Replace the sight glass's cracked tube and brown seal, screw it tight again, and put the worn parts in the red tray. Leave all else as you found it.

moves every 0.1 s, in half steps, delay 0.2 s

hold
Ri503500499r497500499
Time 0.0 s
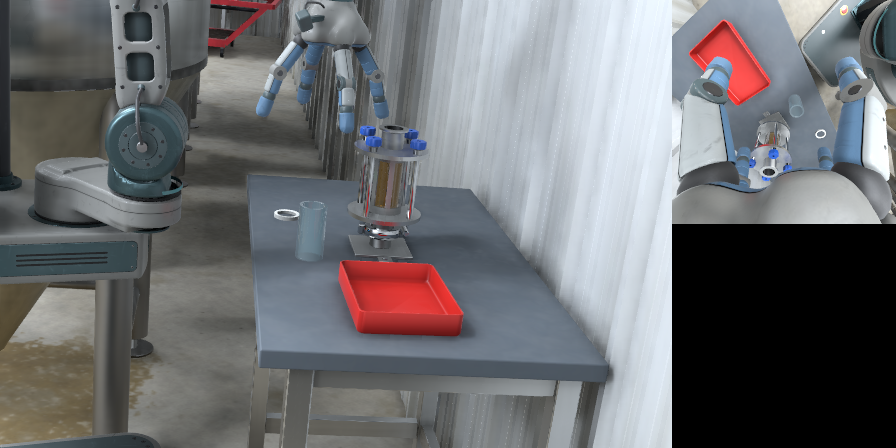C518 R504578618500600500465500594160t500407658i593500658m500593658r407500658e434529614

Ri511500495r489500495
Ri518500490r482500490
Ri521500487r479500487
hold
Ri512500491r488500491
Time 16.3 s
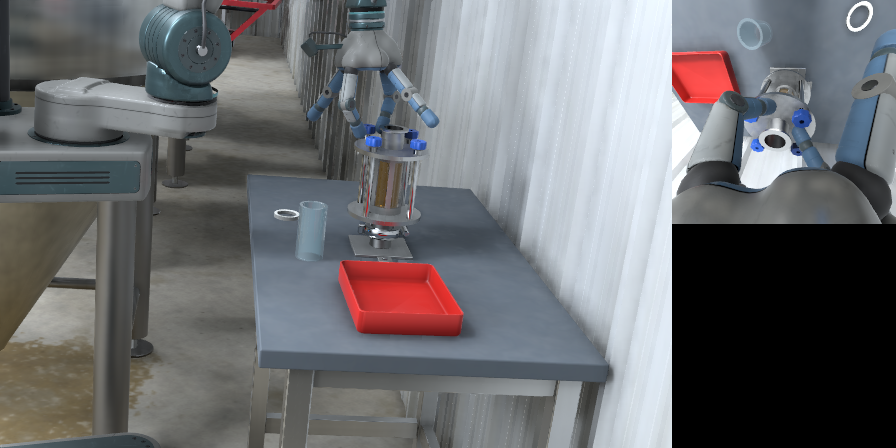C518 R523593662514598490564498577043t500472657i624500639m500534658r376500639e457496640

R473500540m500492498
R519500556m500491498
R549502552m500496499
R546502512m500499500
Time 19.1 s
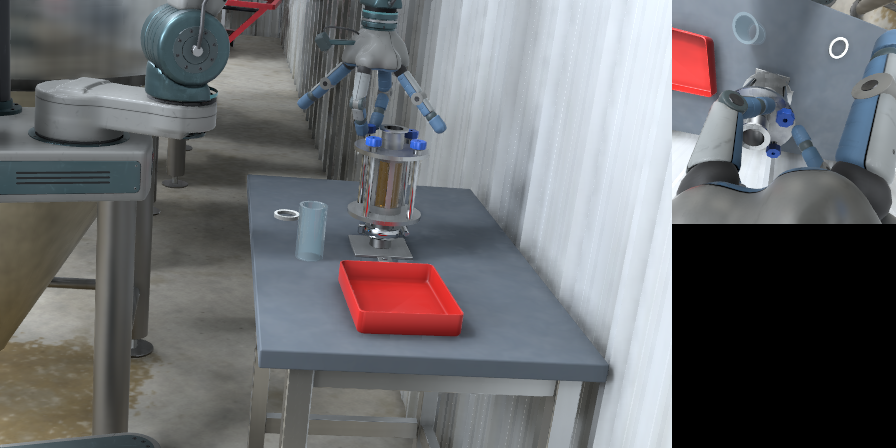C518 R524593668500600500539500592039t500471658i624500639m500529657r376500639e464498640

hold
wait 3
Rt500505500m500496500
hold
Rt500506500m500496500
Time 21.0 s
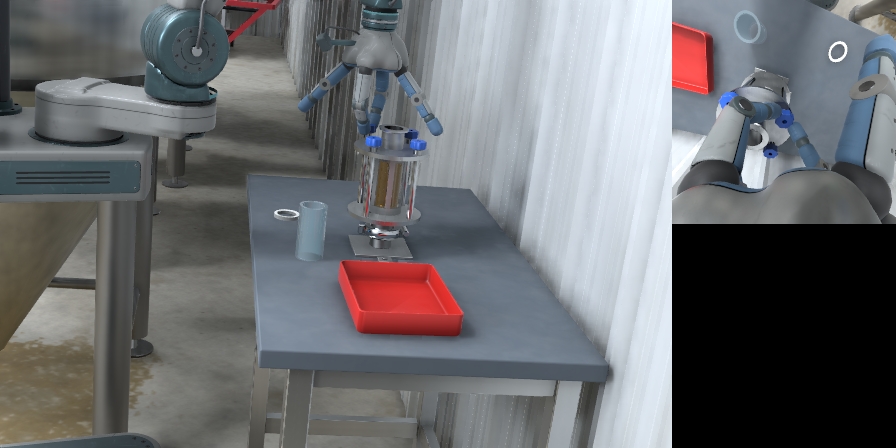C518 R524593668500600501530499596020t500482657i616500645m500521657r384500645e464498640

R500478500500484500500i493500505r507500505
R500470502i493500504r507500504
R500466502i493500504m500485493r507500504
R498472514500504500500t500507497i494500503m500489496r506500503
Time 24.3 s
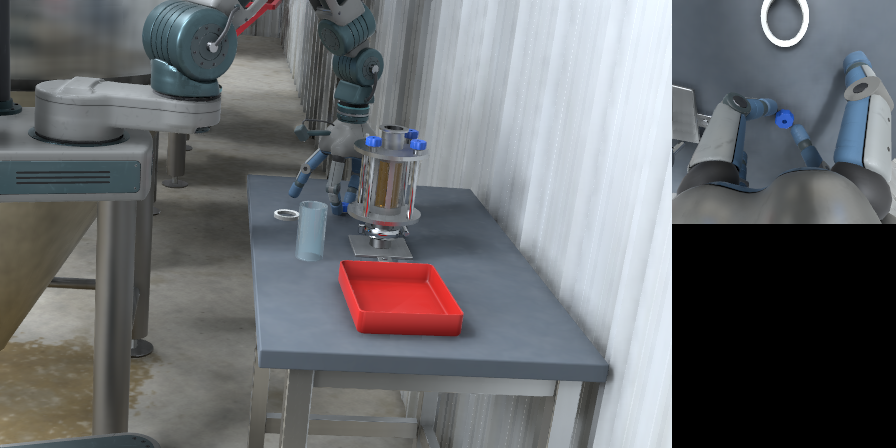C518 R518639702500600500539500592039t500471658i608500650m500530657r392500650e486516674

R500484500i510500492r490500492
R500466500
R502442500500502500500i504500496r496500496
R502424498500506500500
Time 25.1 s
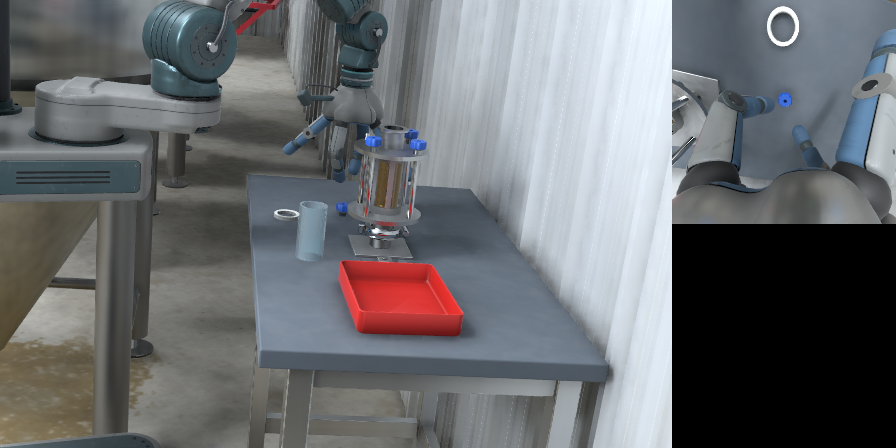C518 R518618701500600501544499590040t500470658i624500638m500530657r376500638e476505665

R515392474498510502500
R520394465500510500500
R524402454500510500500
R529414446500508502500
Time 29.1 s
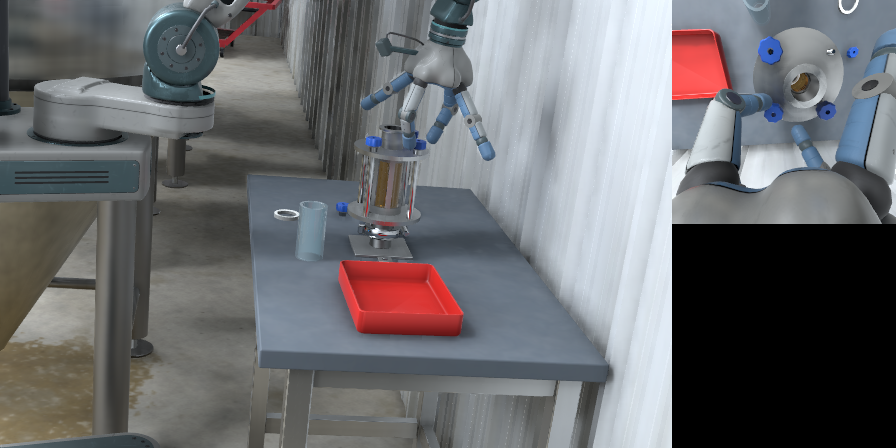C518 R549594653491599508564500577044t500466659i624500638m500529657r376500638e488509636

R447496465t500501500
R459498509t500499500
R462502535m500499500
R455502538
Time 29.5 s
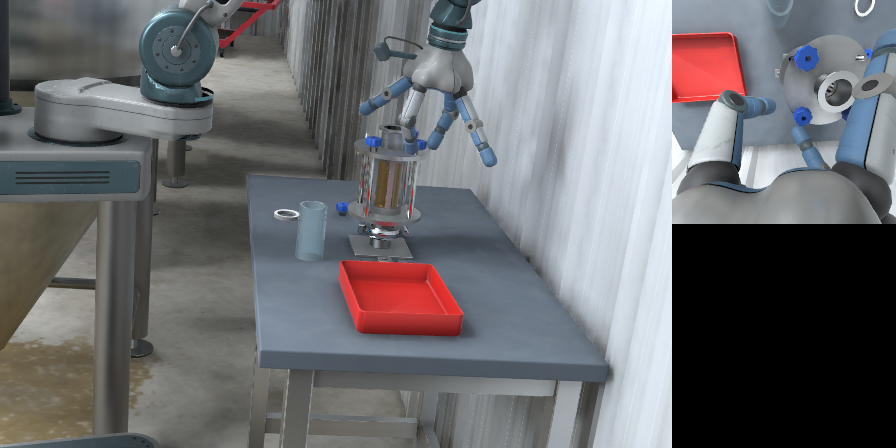C518 R544593645493599508564499577041t500472657i624500638m500532658r376500638e481504632

R490500548m500492498
R536500560m500491498
R551502536m500497499
R541500491m500500501
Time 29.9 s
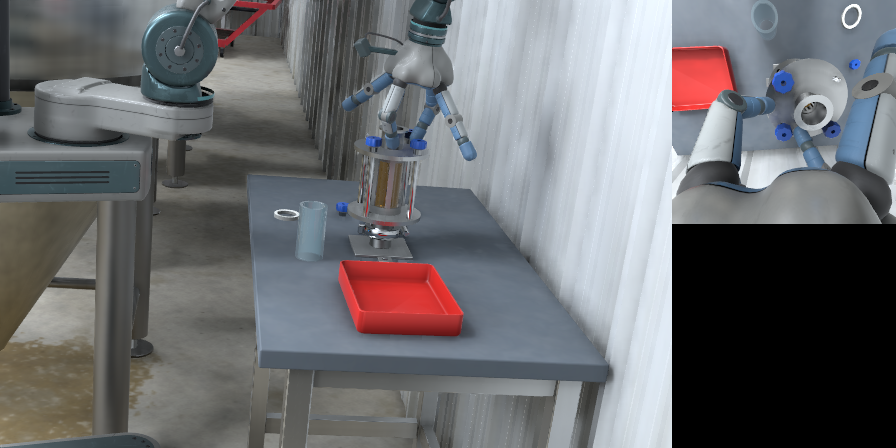C518 R540593654492599508564499577040t500471657i624500638m500530657r376500638e481504637

R542498464t500501500m500501501
R546500464t500505499
R508500455t500507499
R462498442t500505499
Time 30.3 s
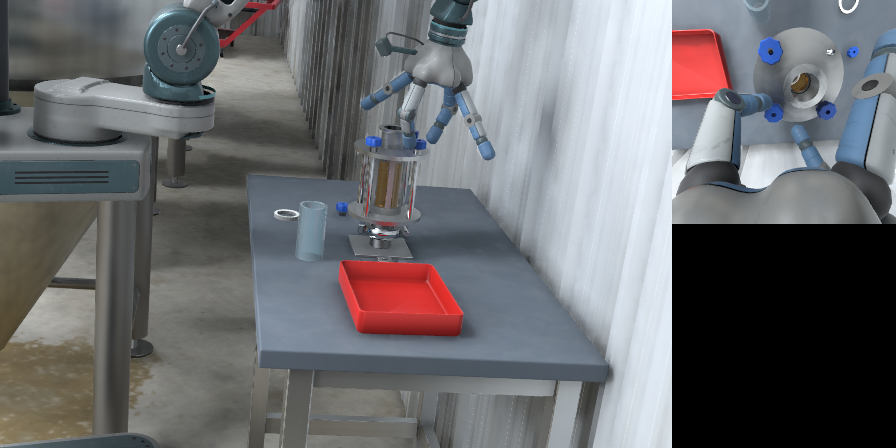C518 R549594653491599507564500577044t500466659i624500638m500529658r376500638e488509636

R447496465t500501500
R457500510t500499500
R460502534
R455502538t500499500m500496498
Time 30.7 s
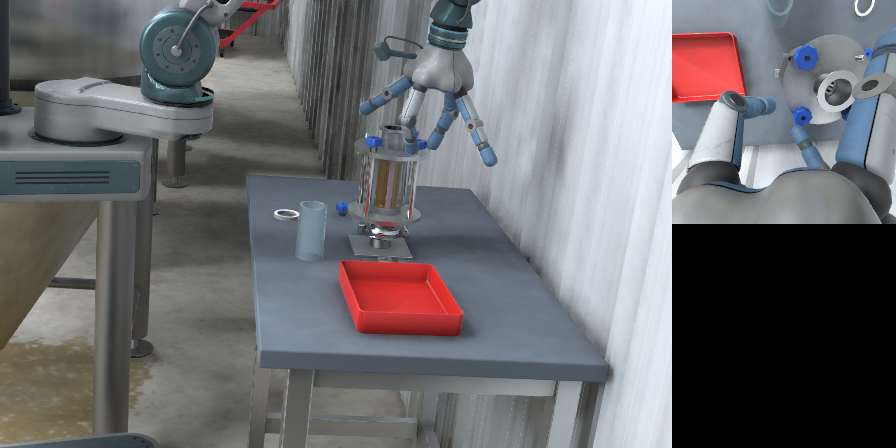C518 R544593645493599508564499577041t500472657i624500638m500532659r376500638e481504632

R490500548m500492497
R538500560m500491497
R553502535m500497499
R541502491m500500501
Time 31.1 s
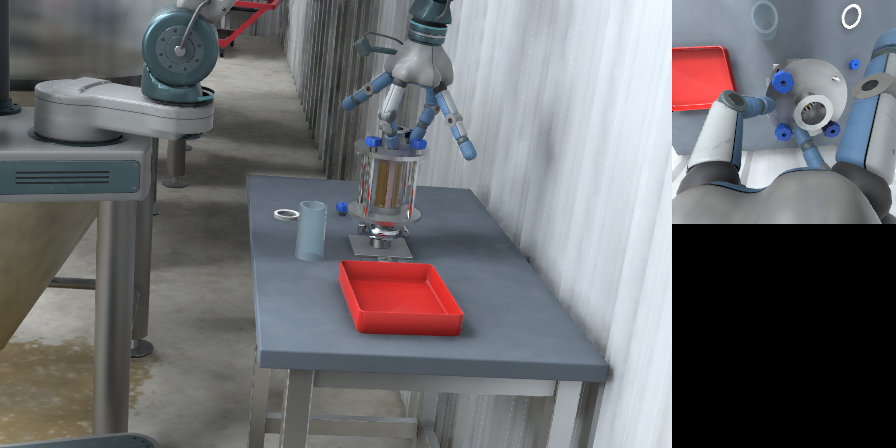C518 R540593654492599508564499577040t500471658i624500638m500530657r376500638e481504638

R540498466m500501501
R546500464
R508502455t500507498
R462500440t500506498
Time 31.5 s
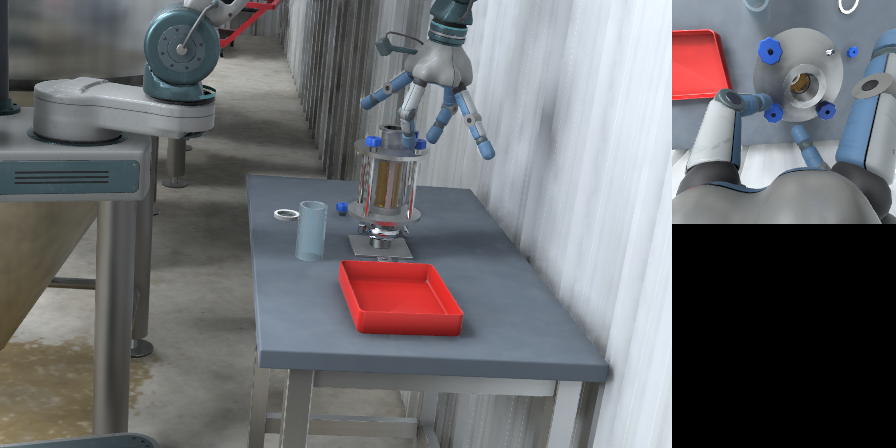C518 R549593653491599507564500577044t500466659i624500638m500529658r376500638e488508637

R447496465t500501500
R459498509t500499500e465482493
R460502535
R455502538t500499500
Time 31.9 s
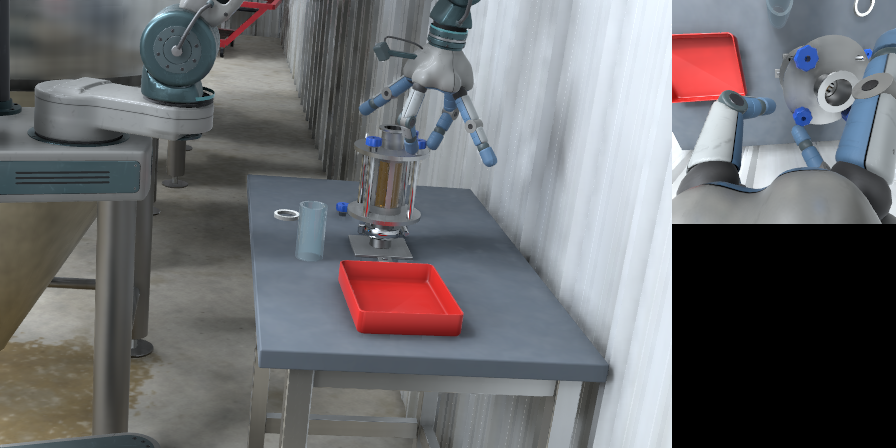C518 R544593645493599508564499577041t500472657i624500638m500532658r376500638e481504632

R490498548m500492497
R538500560m500492497
R553502533m500498499
R541502491
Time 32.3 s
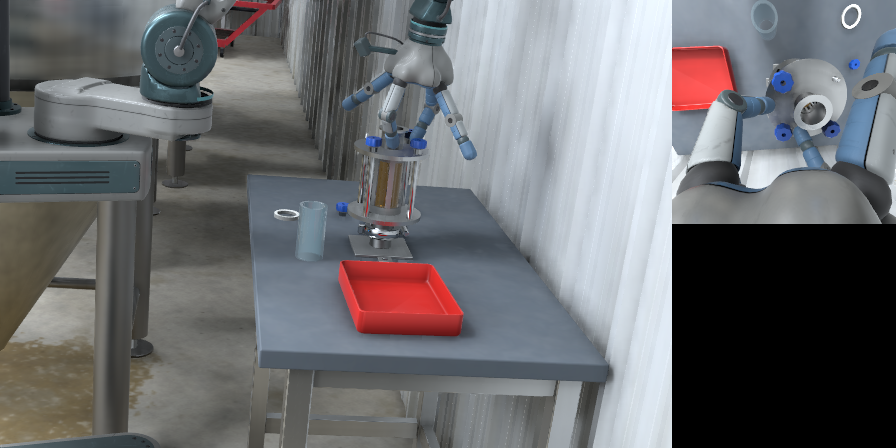C518 R540593654492599508564499577040t500471657i624500638m500530657r376500638e481504637

R540498466
R546500464t500505499
R508500455t500507498
R462500440t500506498
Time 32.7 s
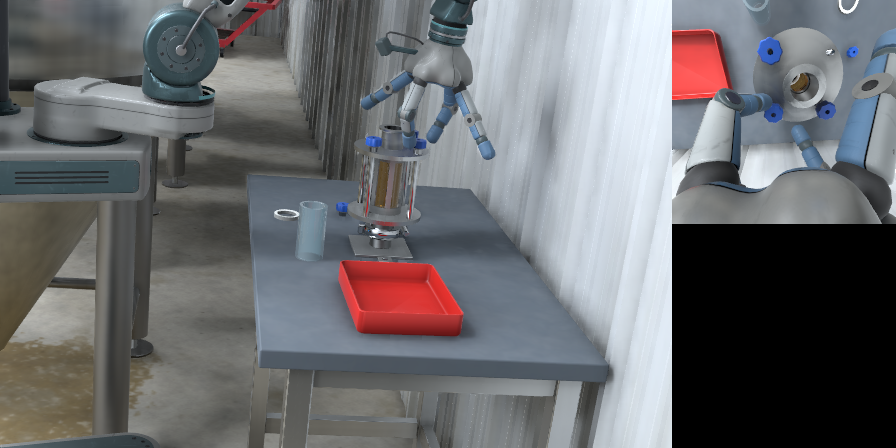C518 R549593653491599507564500577044t500466659i624500638m500529657r376500638e488509636

R447496465t500501500
R459498509
R460502535
R455502540t500499500
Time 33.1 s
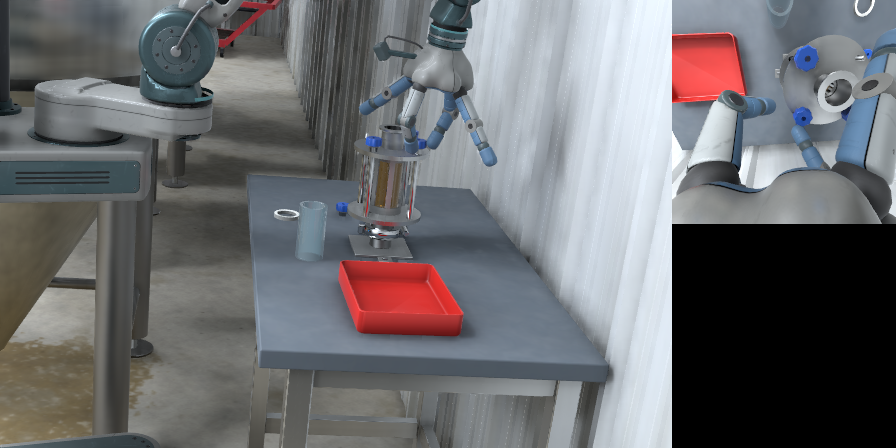C518 R544593645492599508564499577041t500472657i624500638m500531658r376500638e481504632

R490500548m500492498
R538500558m500492498
R551502534m500498500
R541500491
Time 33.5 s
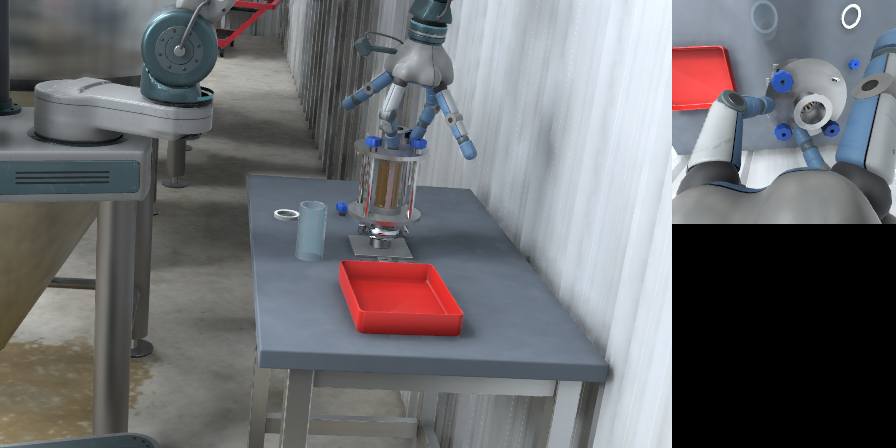C518 R540593654492599508564499577040t500470657i624500638m500530657r376500638e481504637

R542498466
R544502466t500505499m500501500
R506500455t500507498
R462498440
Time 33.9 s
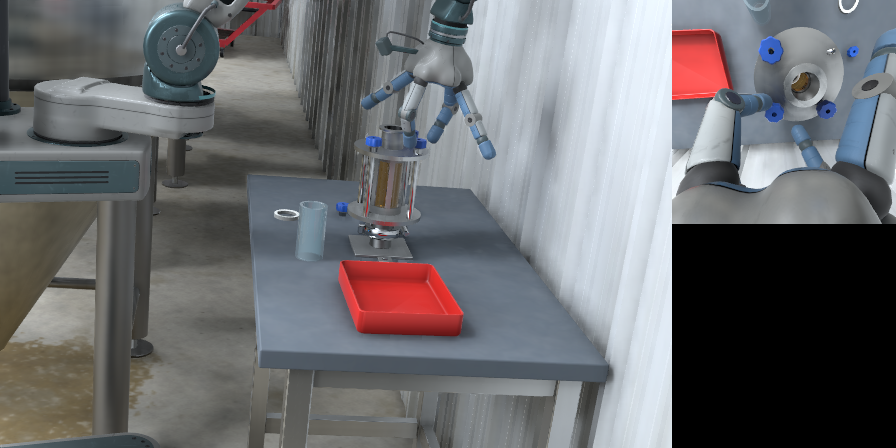C518 R549593653491599507564500577044t500466659i624500638m500529657r376500638e488509636

R449496464t500501500
R459500509t500499500
R460502535
R455502538t500499500m500496499
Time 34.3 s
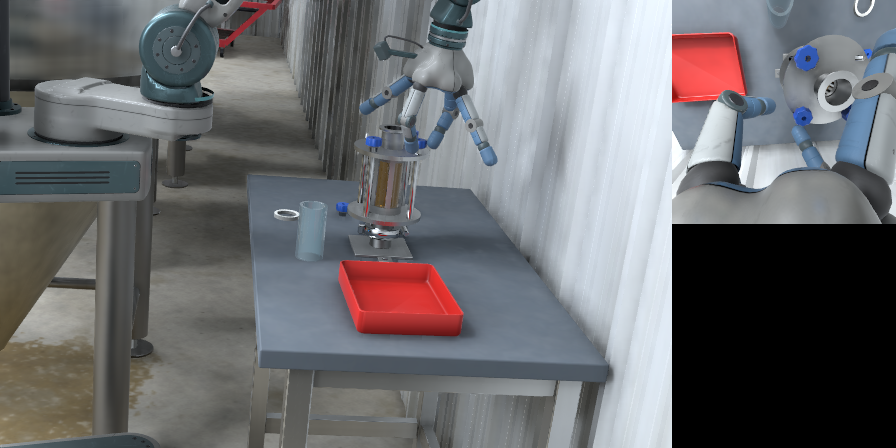C518 R544593645492599508564499577041t500471657i624500638m500531658r376500638e481504632

R490500548m500492498
R536500560m500491498
R551502536m500497499
R541500491m500500501
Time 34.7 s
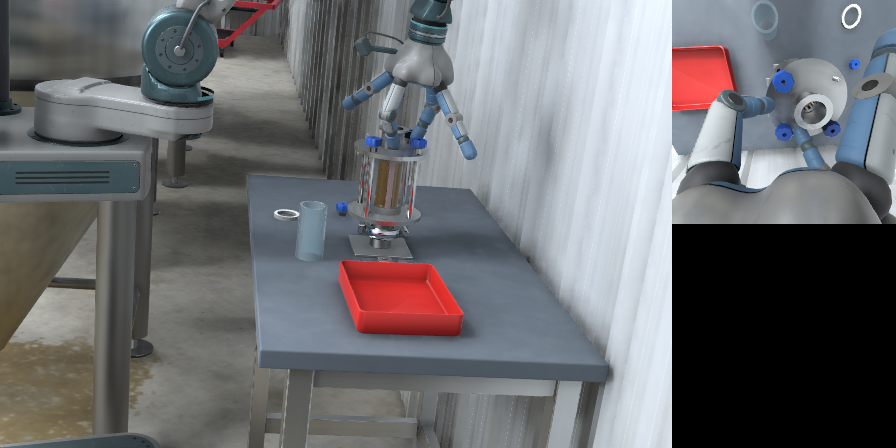C518 R540593654492599508564499577040t500471657i624500638m500530657r376500638e481504637

R542498466m500501500
R546500464t500505499
R508500455t500507498
R462498440t500505499
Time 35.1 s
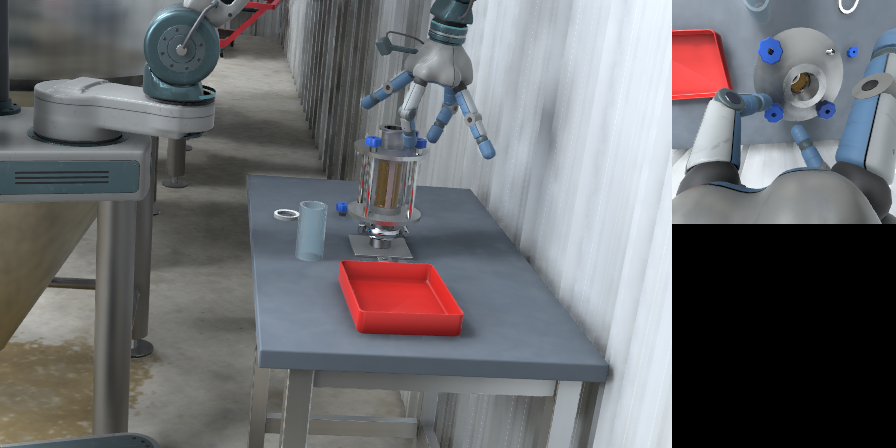C518 R549593653491599507564500577044t500466659i624500638m500529657r376500638e488509637

R447496465t500501500
R457500510t500499500
R460502535
R450502535t500499500
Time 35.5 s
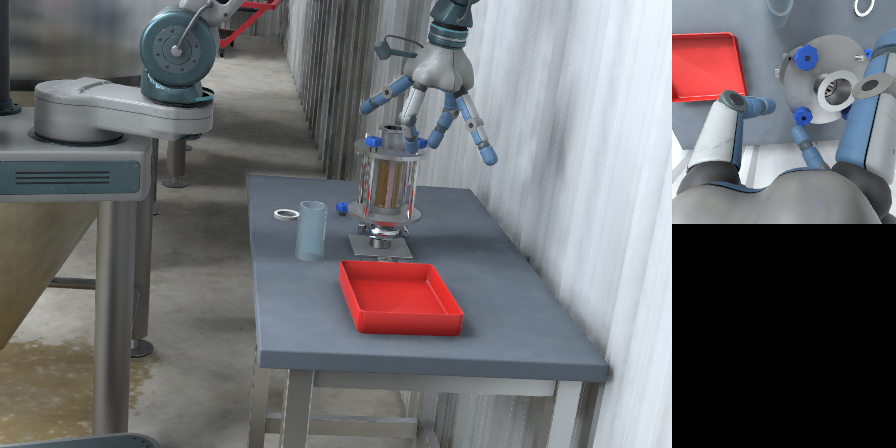C518 R544593645493599508564499577040t500472657i624500638m500531658r376500638e481504632

R462500515m500492498
Rm500491498
Rm500496499
R500500502
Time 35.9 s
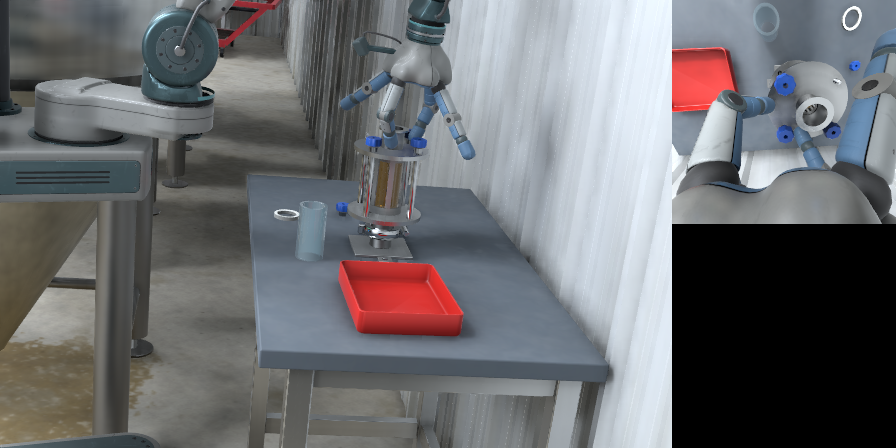C518 R537593650492599507564499577041t500471657i624500638m500531658r376500638e476502634

hold
R515500518
R541500549
R555500549m500500501
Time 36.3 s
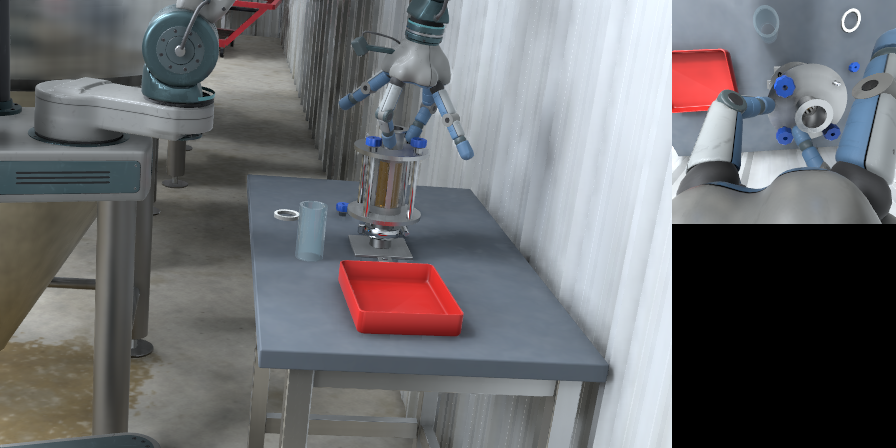C518 R537593650491599507564500577039t500471657i624500638m500529657r376500638e477502635

R548502510
R537500473m500501500
R546500464t500504499
R529502462t500507499
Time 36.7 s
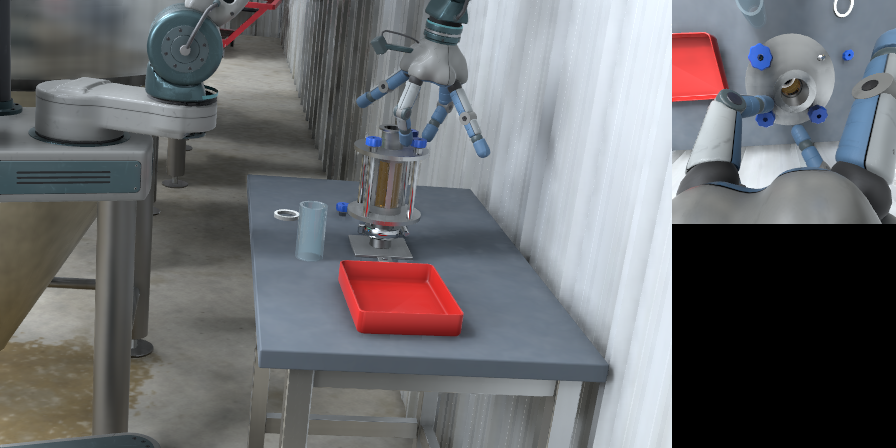C518 R545593656490599507564501577044t500466659i624500638m500529658r376500638e486507638

R483500444t500507498
R451496448t500503499
R452498488t500499500
R461500527e468484500
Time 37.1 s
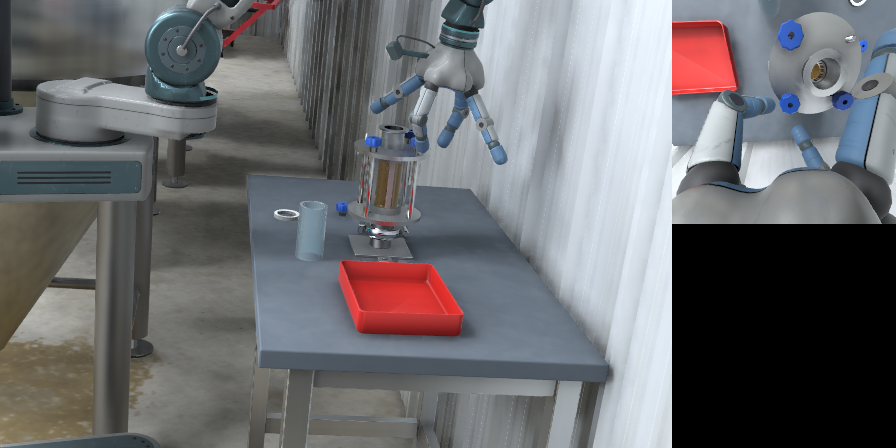C518 R547593646491599507564500577038t500472657i624500638m500529657r376500638e483506633

R454502536
R469500540m500494499
R516500556m500492498
R549502552
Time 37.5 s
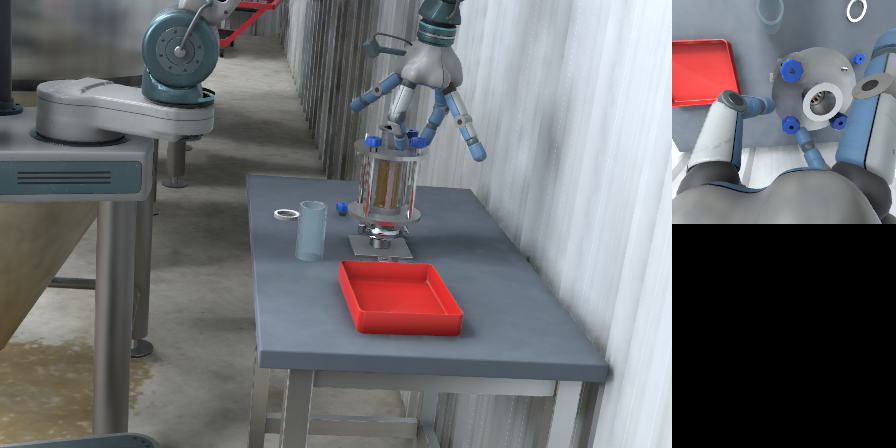C518 R539593650492599507564499577045t500471657i624500638m500535659r376500638e478503634

R548502510m500499500
R539498473
R548498465
R529502462t500507498
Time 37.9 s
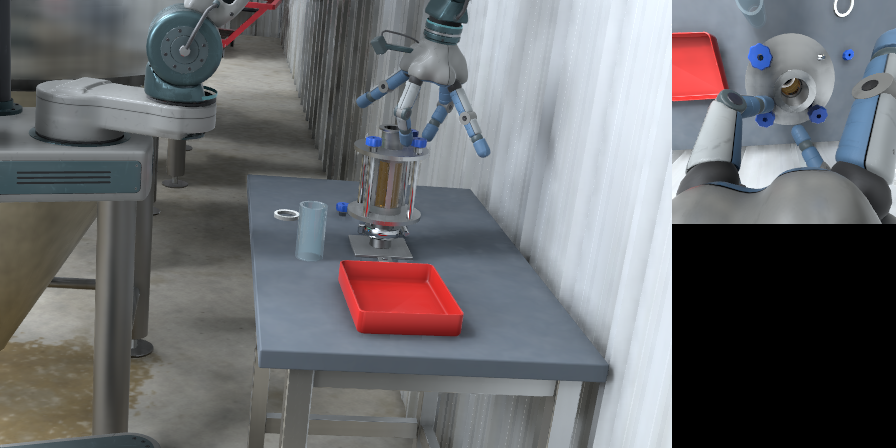C518 R545593656490599507563501577044t500466659i624500638m500529657r376500638e486507637

R483502444t500507498
R449498448t500502499
R452498488
R461500527t500499501
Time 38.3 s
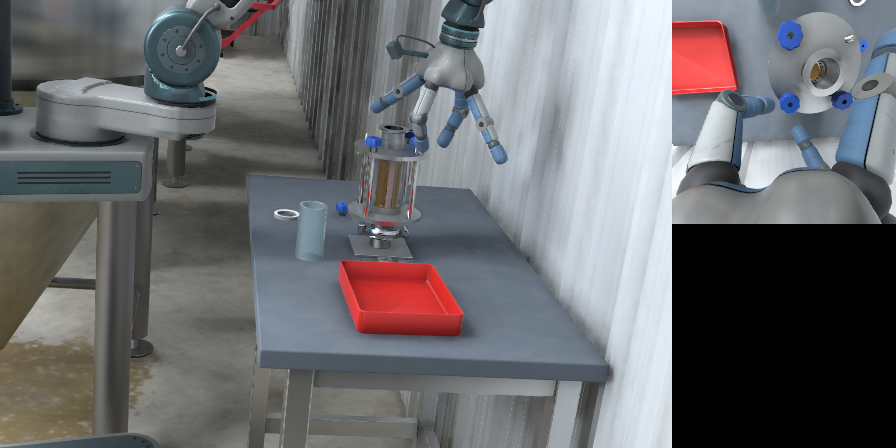C518 R547593646491599507564500577038t500472657i624500638m500529658r376500638e483506632

R456502534
R463502529498492500500
R495500523496484497500m500496499
R523500519495476495500
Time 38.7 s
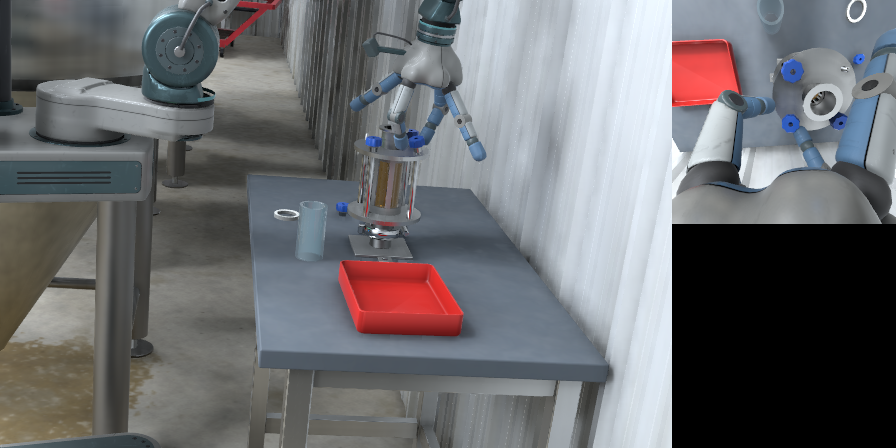C518 R538593650492599507563499577042t500471658i624500638m500532658r376500638e477502634

R530500510495474493500
R524500499495474491500
R517500494495474491500
R509500495495480493500
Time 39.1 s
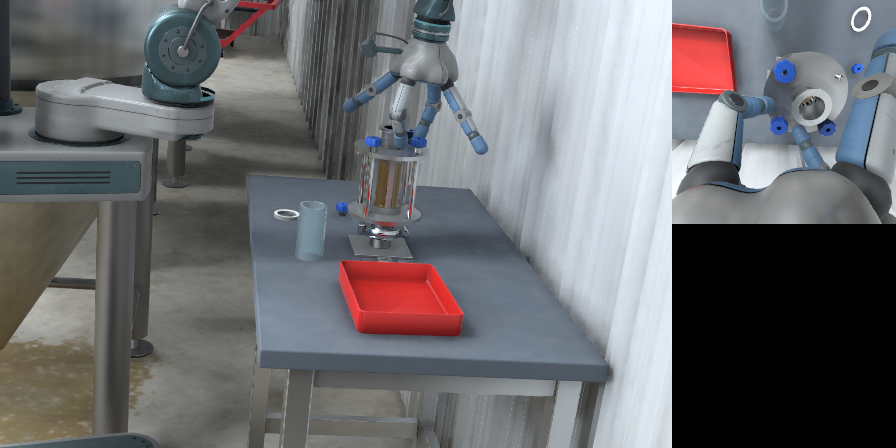C518 R542593652496600503550499587040t500471658i624500638m500529658r376500638e479503636

hold
hold
hold
hold
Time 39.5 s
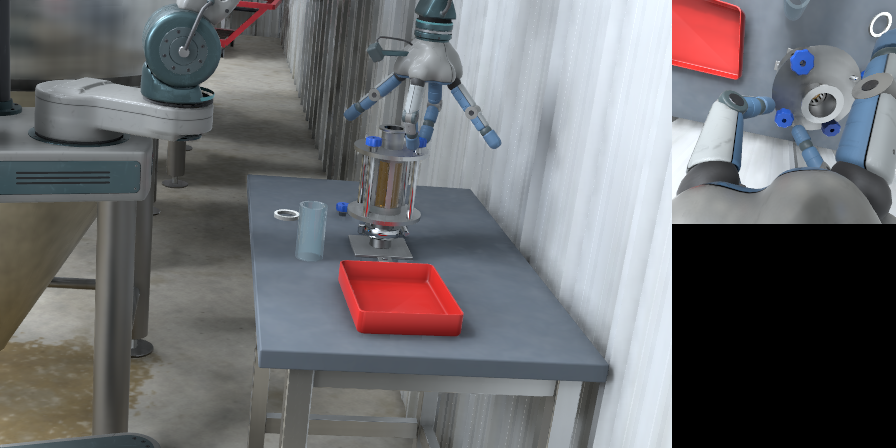C518 R544593651500600500540500592039t500471658i624500638m500529658r376500638e478503637

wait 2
Rt500506500m500495500
hold
Rt500506500m500495500
Rt500506500m500495500
Rt500506500m500495500
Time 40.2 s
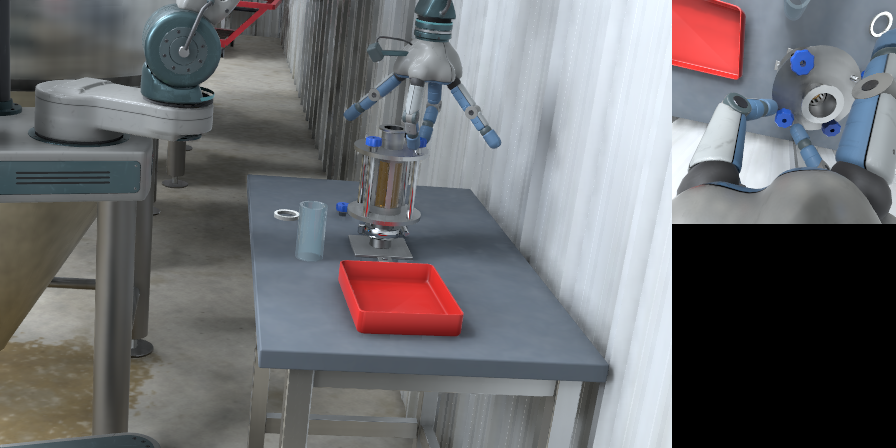C518 R544593651500600500540500592029t500477658i624500638m500525658r376500638e478503637

Rt500506500m500495500
Rt500503498m500496498
Rt500506496i498500502m500490495r502500502
Rt500510494i494500505m500485492r506500505
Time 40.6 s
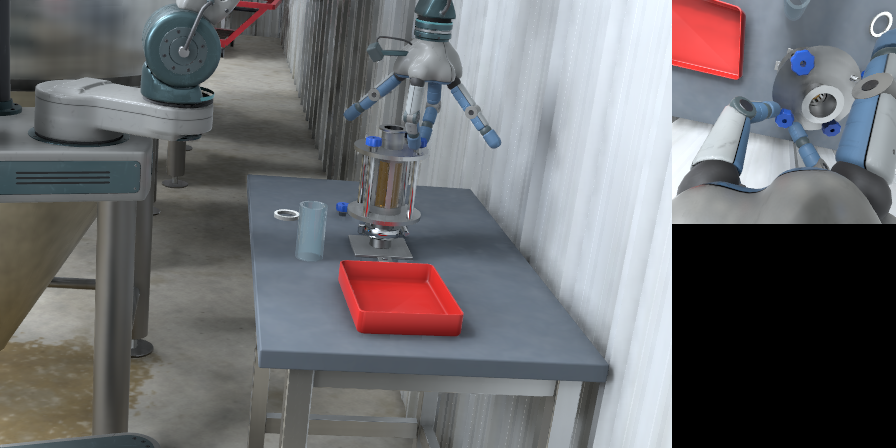C518 R544593651500600500540500592023t500480659i624500638m500522658r376500638e478503637

Ri493500506m500484492r507500506
R500500500500492500500t500510495i493500506r507500506
R500498500500476500500i493500505r507500505
R500496500500464500500i493500505r507500505
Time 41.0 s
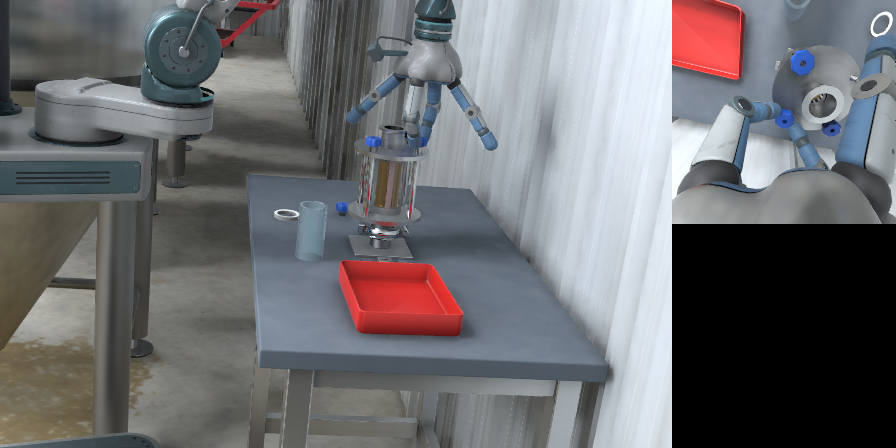C518 R544593651500600500538500593021t500481657i617500644m500521657r383500644e478503637

R500496500500462500500i493500505r507500505
R500490500500470500500i493500505r507500505
R500480500t500509496i493500505r507500505
R500466502i496500502r504500502
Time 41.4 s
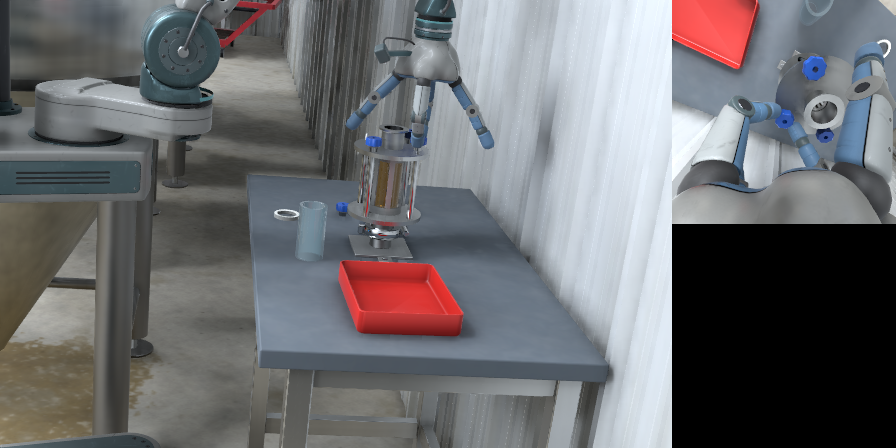C518 R544592651499600500514500599020t500482657i609500650m500521657r391500650e478503636

R499454506500506500500i500500499r500500499
R497454521500512500500i503500498r497500498
R492462543500518500500i501500499r497500498
R487478570500522500500i496500502
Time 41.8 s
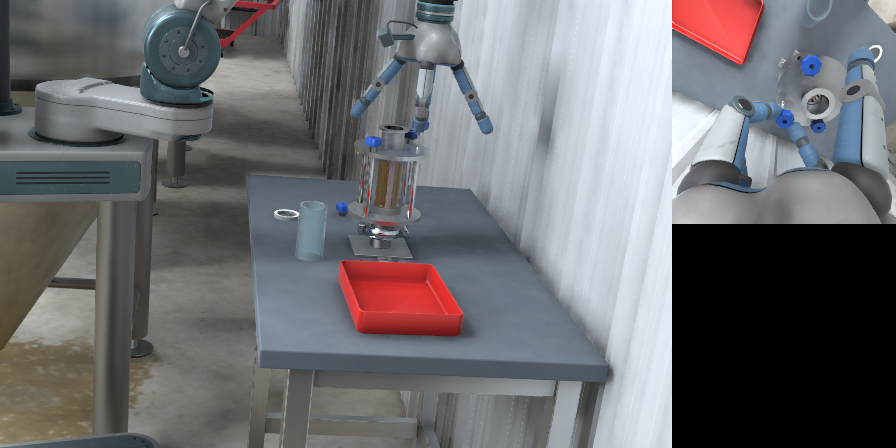C518 R544584653500600500517500599020t500482657i606500652m500521657r393500652e475502637

R484494591500528500500i497500502
R479508604500530500500i496500502r499500499
R480520608500532500500
R480530606500532500500
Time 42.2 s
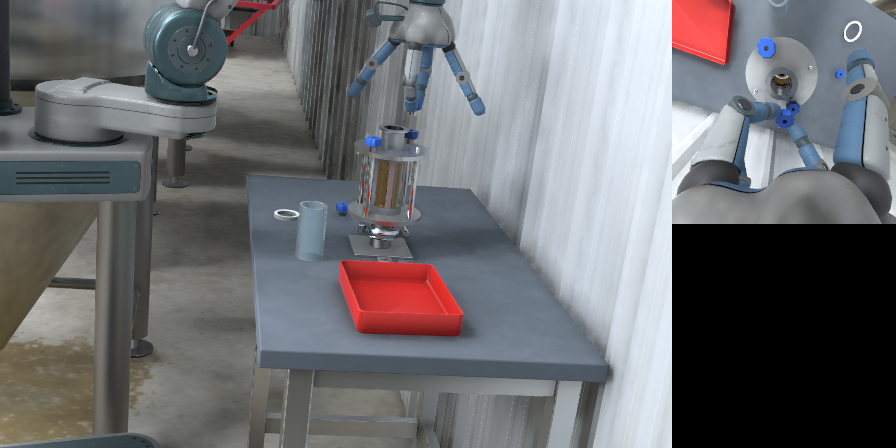C518 R540581670500600500535500594020t500482657i604500653m500521657r391500651e474501645

R481538603500532500500i498500501r503500502
R481544601502532500500i497500501r505500503
R481548599502532500500
R482554595502532500500
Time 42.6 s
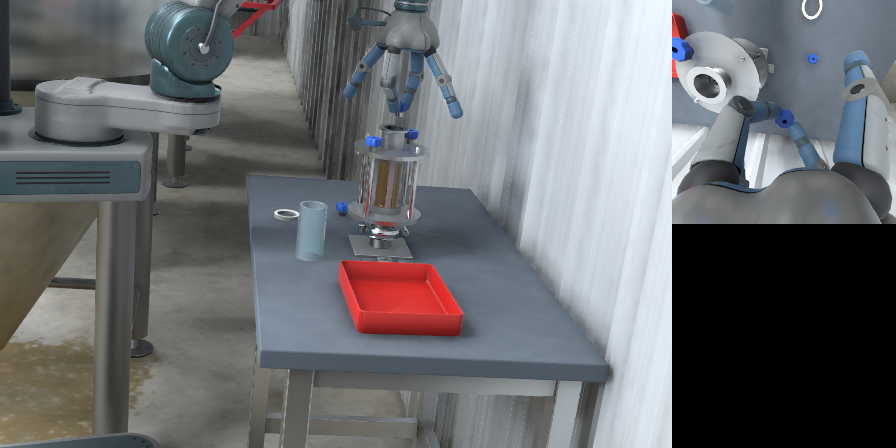C518 R536589692500600500556500583020t500482657i601500655m500521657r393500652e476503658

R482560591500532500500i498500501r502500501
R483568587500534500500
R484574581502534500500r502500501
R487582572502532500500
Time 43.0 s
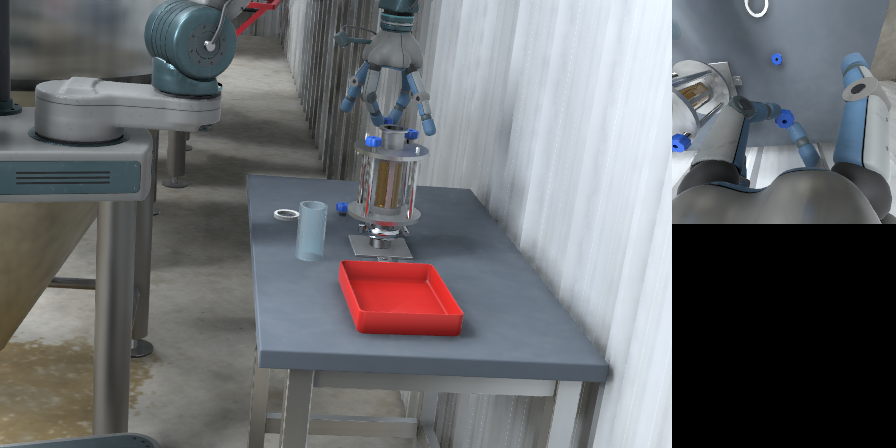C518 R533602712500600499574501567020t500482657i598500656m500521657r397500653e480508672

R488588562502532500500m500484492r502500501e525544553
R490594550502532500500
R495598535502530498500
R497590521502524498500r502500501
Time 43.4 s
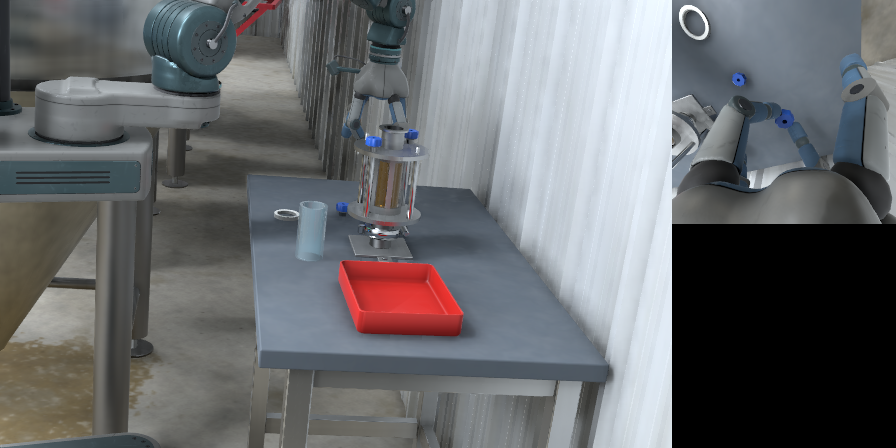C518 R530620725499600500588501548020t500481657i598500656m500521657r398500654e485517684

R499578508500514500500
R500558498500506500500
R500538498
R500520500
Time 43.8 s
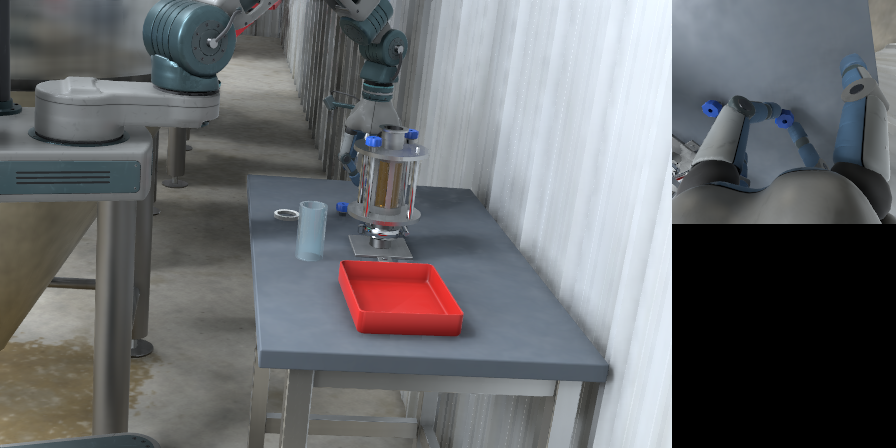C518 R529637728499600500593501537020t500481657i598500656m500521657r400500655e489525690

hold
hold
hold
hold
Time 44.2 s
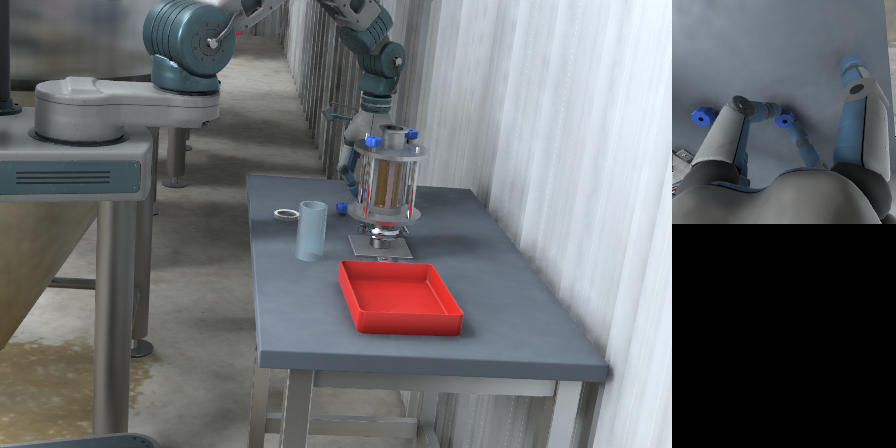C518 R529639728500600500593500537020t500481657i598500656m500521657r400500655e489527691

Rt500507497m500488494r501500500
Rt500502499m500496498
Rt500499500m500501500r499500500
Rt500497500m500503500r499500500
Rt500495500m500505500
Rt500490500i513500493m500508500r489500493
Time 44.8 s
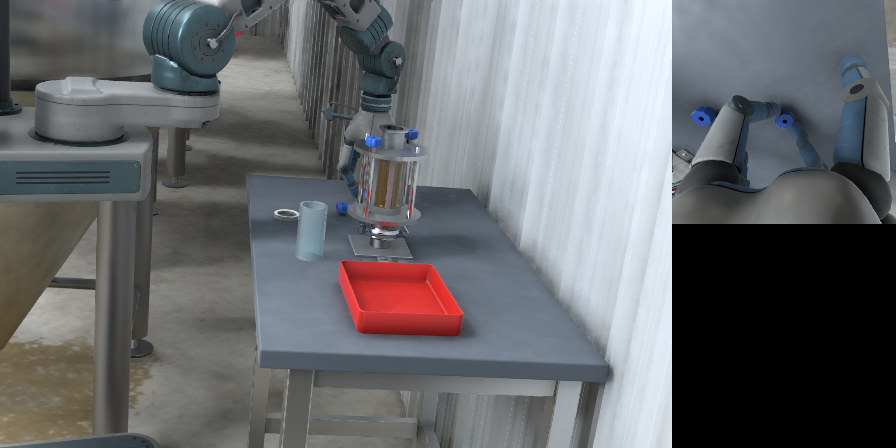C518 R529639728500600500593500537024t500480657i598500656m500523657r400500655e489527691

Rt500492500i517500490m500505500r487500492
Rt500496500i517500489r486500491
R500498500i514500490r487500490
R500484500i511500492r490500492
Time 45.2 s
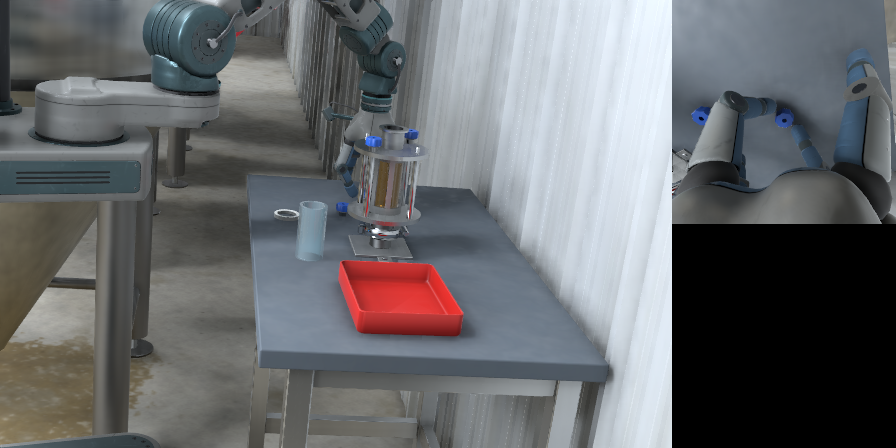C518 R530639728500600500593500537040t500471657i610500649m500529657r390500649e489527691

R500468500500502500500i507500494r493500494
R500446498500512500500r496500496
R499430494500522500500i502500498
R498416488500530500500r498500498
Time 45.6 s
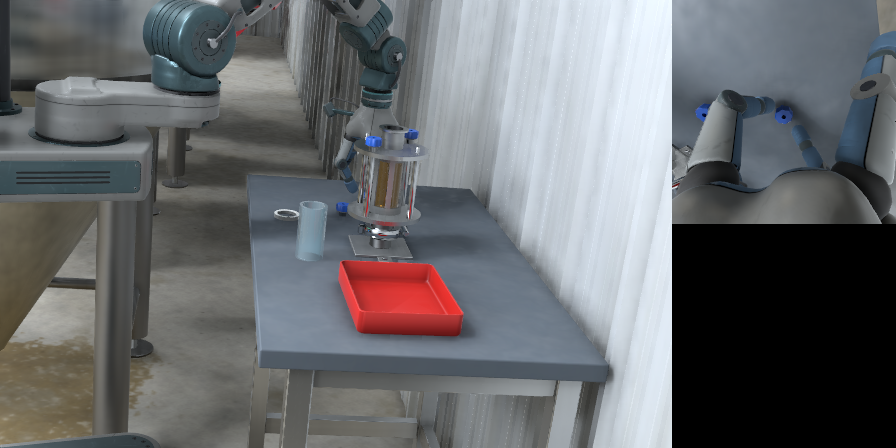C518 R530635728500600500593500536040t500471657i622500640m500529657r378500640e488523689

R499410480500536500500
R500410470500538502500
R499412462500538502500
R498416452498538502500
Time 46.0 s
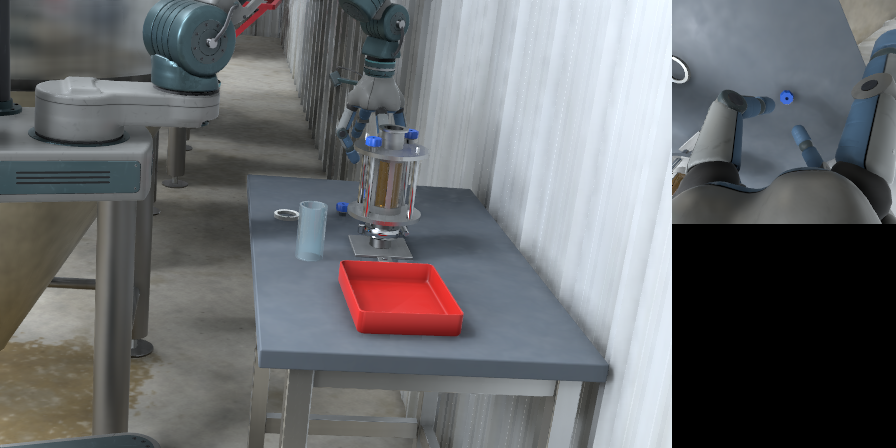C518 R529617725501600501599499514040t500471657i624500639m500529657r376500638e482513682

R497422444498538500500
R496430436500538500500
R497436430500538502500
R496444422498538502500
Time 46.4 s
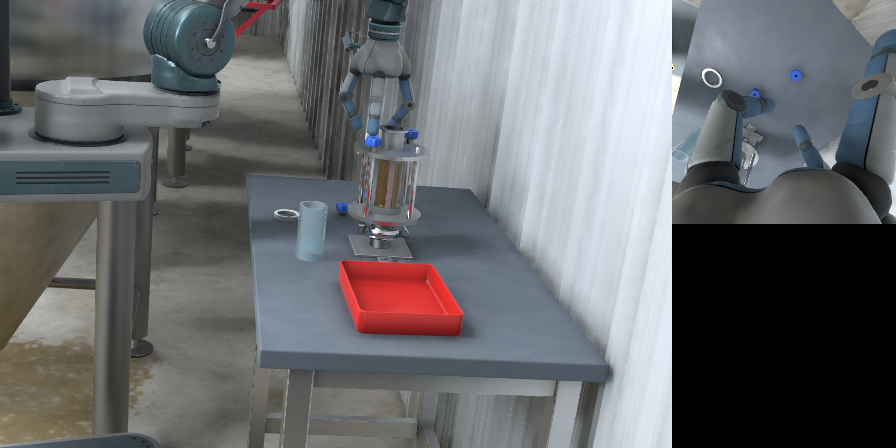C518 R529600714501600501599500486040t500471657i624500639m500529657r376500638e475505672

R497452418498538502500
R495458414498538500500
R496464412500538500500e472484441
R494470408500538502500
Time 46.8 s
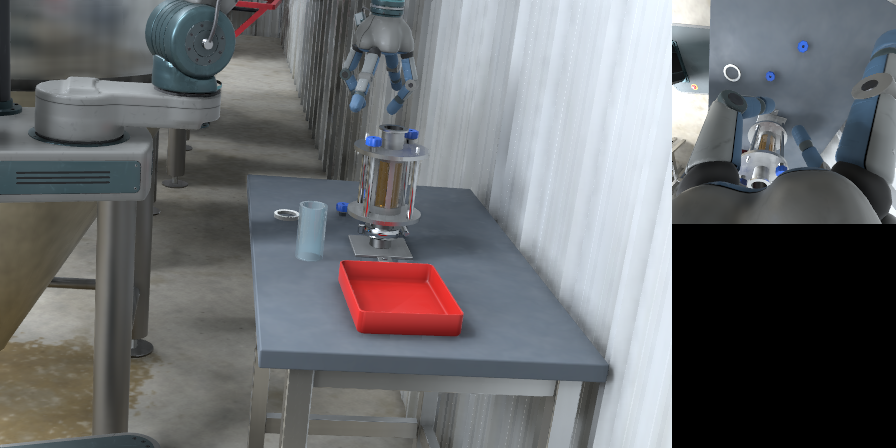C518 R528589698500600501591500459040t500471657i624500638m500529657r376500638e468500661

R495476404500534502500
R495482400498520500500
R494488394498508500500
R494496392
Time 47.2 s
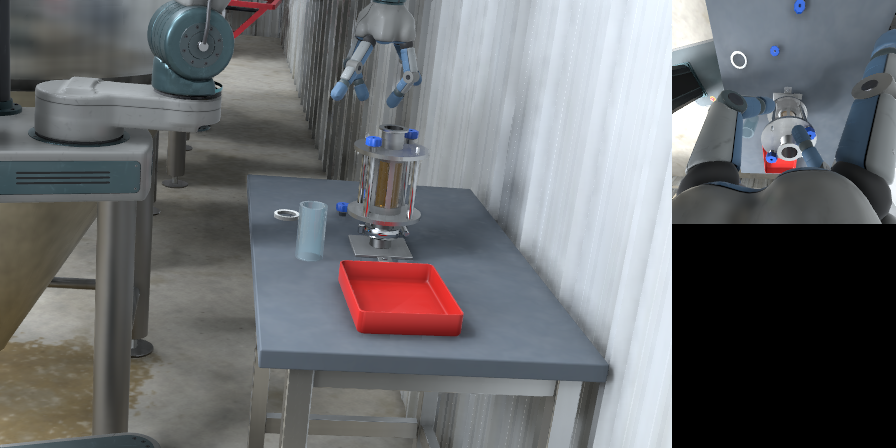C518 R527583679500600501578500438040t500471657i624500638m500529657r376500638e462497649

R494506396
R497516414
R497526432500500500500
R498536458507500495500
